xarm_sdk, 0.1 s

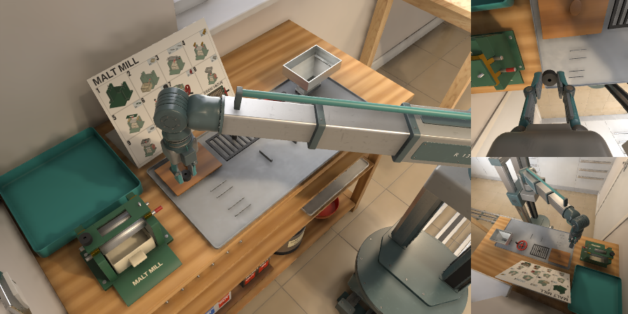R 643 -533 167, -1 0 -100, -100 5 1, 27. Base. Camera 909 -20 970, -39 -46 -79, -76 65 -1
arm.set_servo_cartesian([642.9, -533.5, 166.8, 179.7, -0.1, -93.1])
arm.set_gripper_position(235)
base.move(0.0, 0.0, 0.0)

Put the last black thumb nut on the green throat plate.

arm.set_servo_cartesian([720.7, -540.0, 185.8, 180.1, 0.3, -67.1])
arm.set_gripper_position(0)
